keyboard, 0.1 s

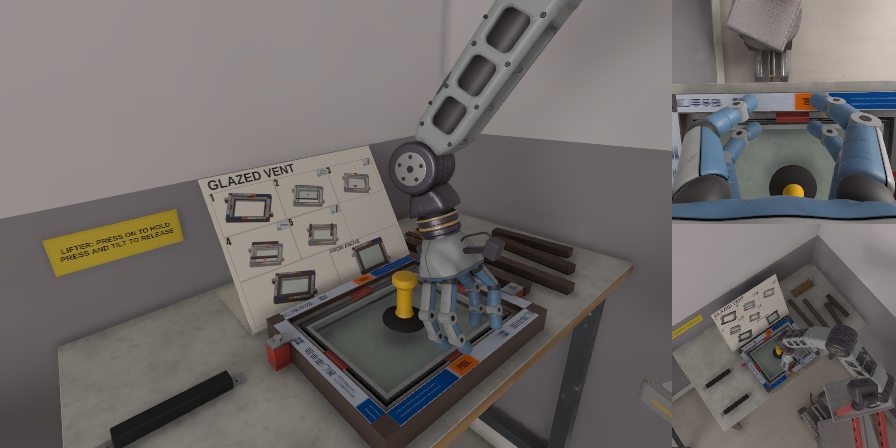R 176 359 445, 24 92 -31, -79 0 -61, 57, tips 19 -36 146, 18 37 147, -18 37 147, -18 -37 147. Base. Camera 429, -2 37 93, 100 6 0

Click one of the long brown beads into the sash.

> d10 r4 w23 i2 j1 x9 thumb 0 2 0 index 0 -1 0 middle 0 -1 0 ring 0 2 0
